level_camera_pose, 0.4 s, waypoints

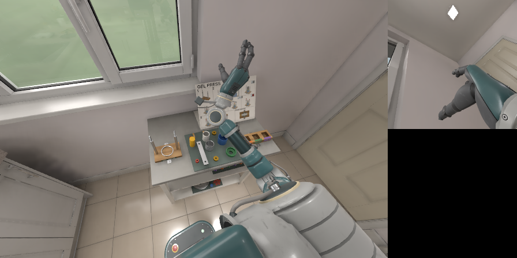R 139 215 508, 2 -38 92, 57 -76 -32, 96, tips 15 -12 123, 23 106 124, 6 106 125, -10 40 66, -21 39 60. Base. Head -26 51. Camera 736, 0 78 63, 100 0 0
R535554377502462592557424468096t500500500i500500500m500500500r500500500l500500500 B500500500 E500500

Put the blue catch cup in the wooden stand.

R548554373479458588542415469096i499500500m499500500
